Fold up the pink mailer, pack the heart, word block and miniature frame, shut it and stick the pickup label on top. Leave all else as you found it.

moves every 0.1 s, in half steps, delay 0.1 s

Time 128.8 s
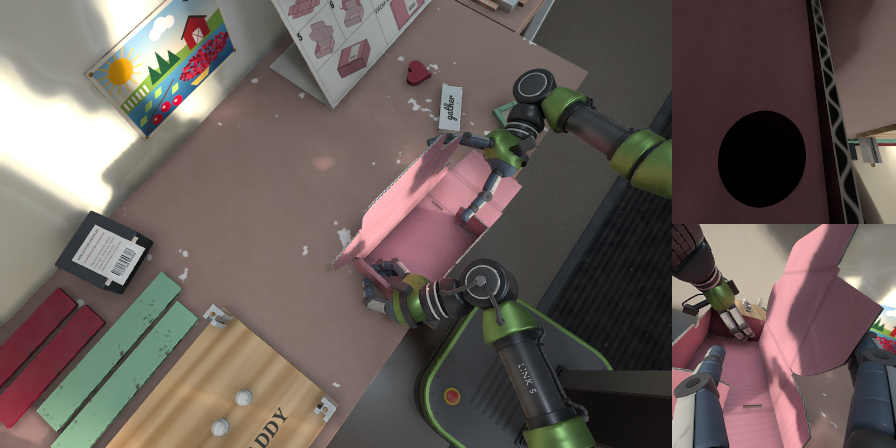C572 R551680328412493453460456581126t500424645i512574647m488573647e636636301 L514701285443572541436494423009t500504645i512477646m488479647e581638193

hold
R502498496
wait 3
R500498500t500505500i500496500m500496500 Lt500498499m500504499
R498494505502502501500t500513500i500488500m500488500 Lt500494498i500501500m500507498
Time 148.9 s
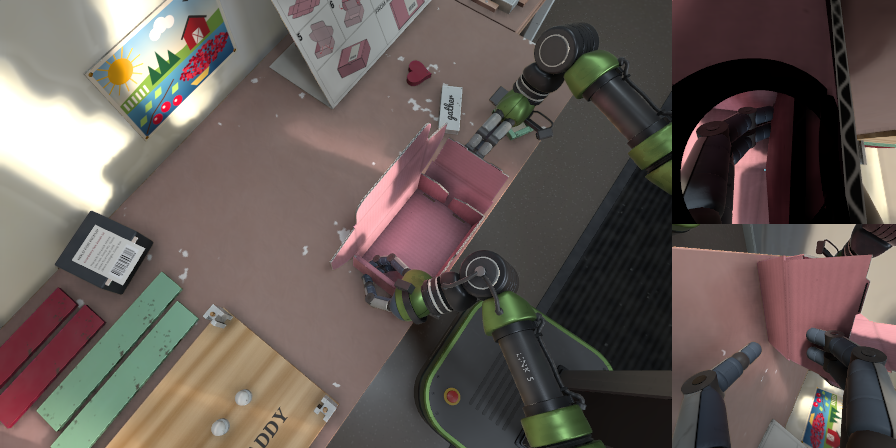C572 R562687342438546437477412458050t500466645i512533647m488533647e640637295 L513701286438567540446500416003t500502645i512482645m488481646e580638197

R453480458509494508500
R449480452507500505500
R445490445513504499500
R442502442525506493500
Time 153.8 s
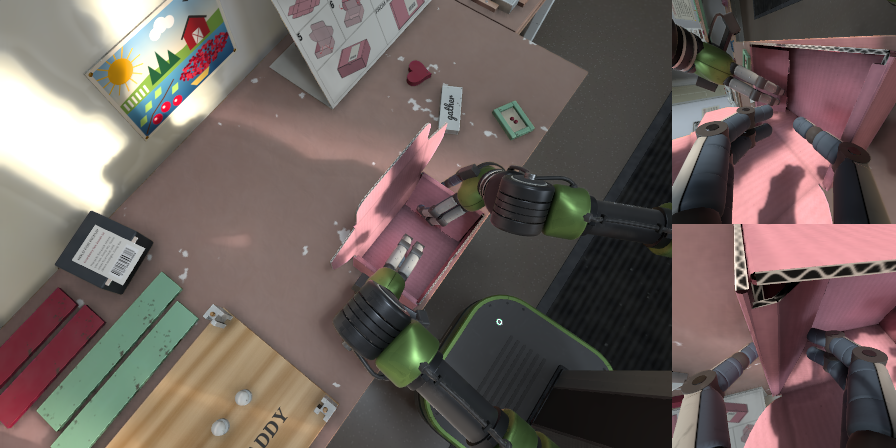C572 R546698324446583514448480417050t500466645i512533646m488533647e653638283 L528682293543556571461582459022t500519645i512480646m488480647e577638200

Lt500511502
hold
hold
hold
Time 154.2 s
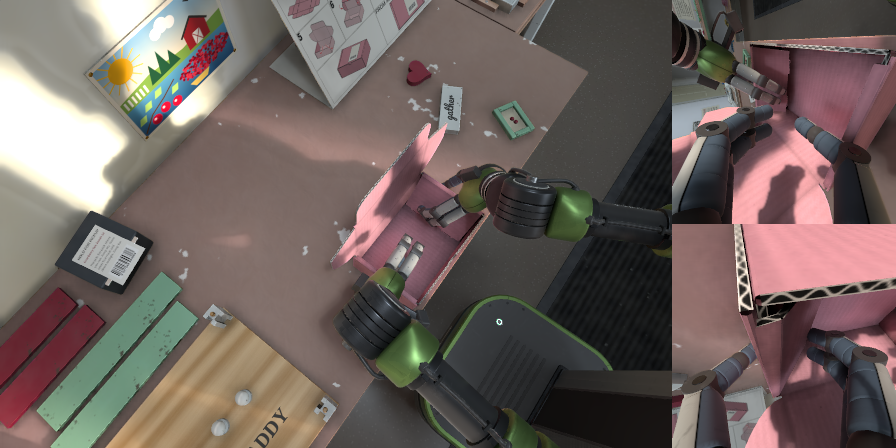C572 R546698324445583514448480417050t500466645i512533646m488533647e654638283 L528682293543556571461582459024t500521646i512480646m488480647e577638200

R499508502511506496500t500502500i500500501m500498500 Lt500510501
R498514505520512494500t500504500m500495500
R498514505527516492500 Lt500510501
R498512505527518492500t500504501i500499500m500495500
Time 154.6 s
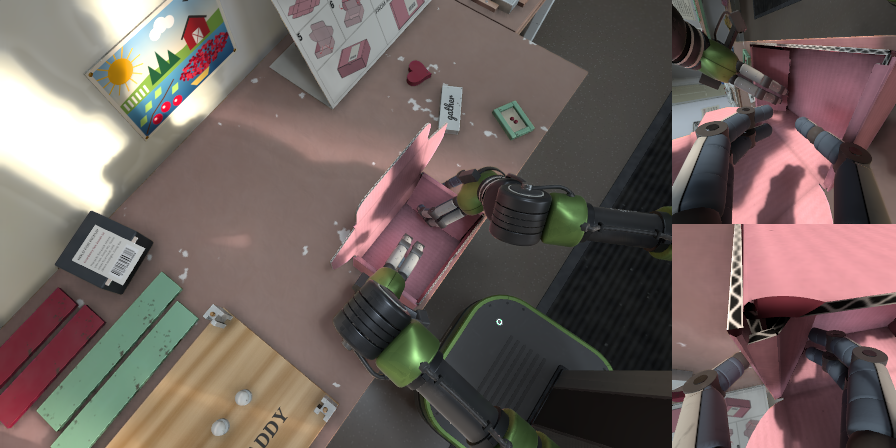C572 R546699325448583521445486418047t500468645i512535647m488530647e653638284 L528682293542556571461582459024t500521646i512480646m488480647e576638200

R499508506523514493500t500504500m500495500
R501506507516512494500t500504500i500499499m500495500
R504504506511508494500t500505500m500499500
R504504506t500505500m500501500
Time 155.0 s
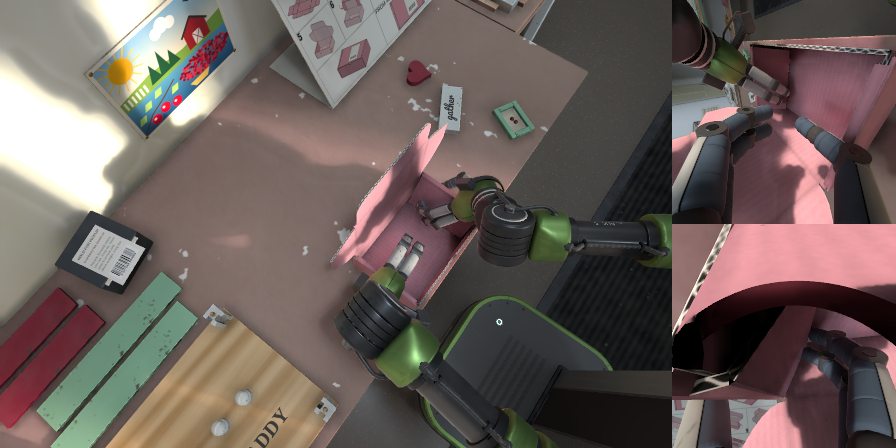C572 R546700326453581535438498421041t500473645i512535647m488526647e649638285 L528682293542556571461582459024t500521645i512480646m488480647e576638200

R504504506503504497500t500505500
R504502506t500505500i500500501
R504502506t500505500i500500501
R505502504t500505500i500499500
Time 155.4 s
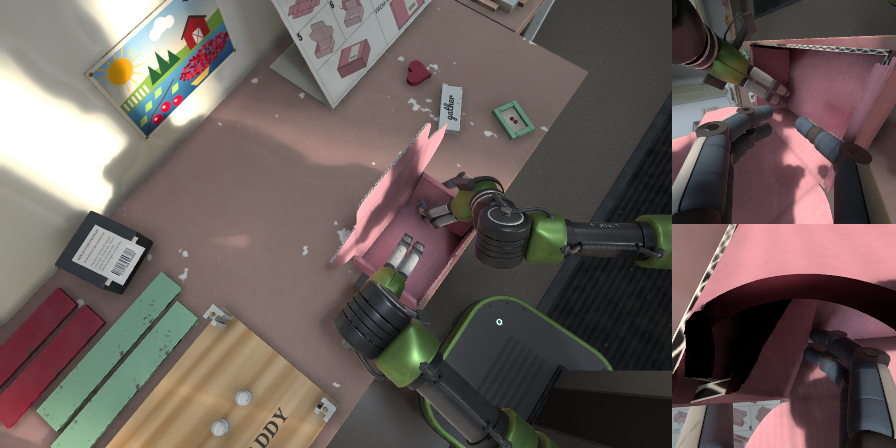C572 R547701327455581537437500423037t500478645i512536647m488529647e648638285 L528682293542556571461582459024t500521645i512480646m488480647e577638200

Rt500505500i500499500m500499500
Rt500505500
R502502501t500505500
Rt500505500
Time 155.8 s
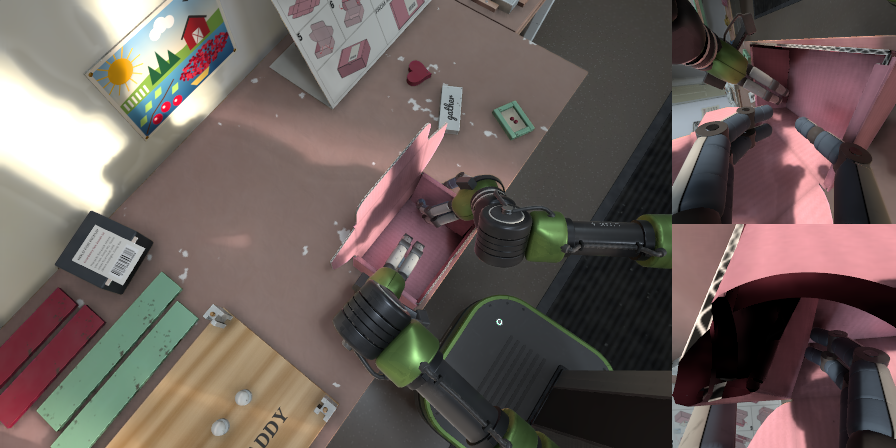C572 R547701328455581537437500423032t500484645i512536647m488530647e648638285 L528682293542556571461582459024t500521645i512480646m488480647e577638200

Rt500504498i500495499m500495499
Rt500513493i500486497m500486496
Rt500522487i500478494m500477493
Rt500524486i500479494m500477492
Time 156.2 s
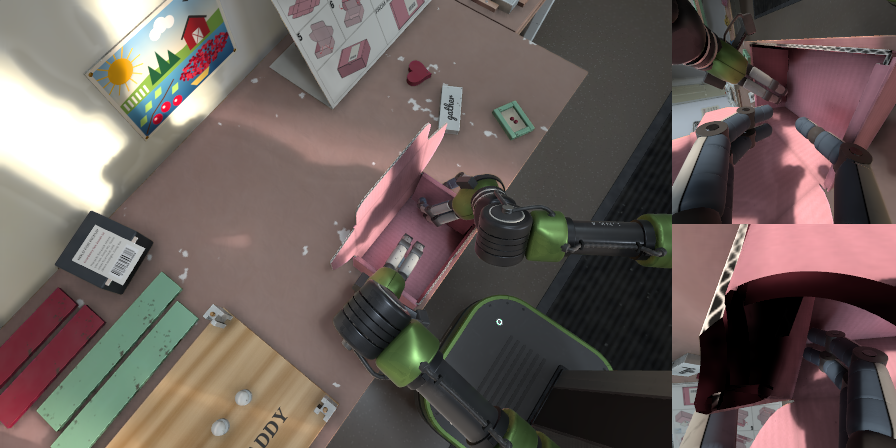C572 R548701328455581538436501423023t500488644i512531646m488526646e648638285 L528682293542556571461582459025t500522646i512480646m488480647e577638200

Rt500524487m500479493
Ri500484497
Ri500489498m500484495
Rt500520489i500494499 Lt500507501
